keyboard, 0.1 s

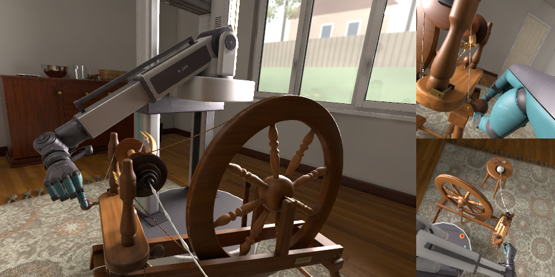R -292 314 523, 52 81 -27, 39 -50 -77, 3, tips 15 31 121, 16 64 122, 6 34 82, -8 30 74, -18 31 67. Camera 887, 2 23 97, 100 -7 0

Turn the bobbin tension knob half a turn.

> s1 i1 j1 x3
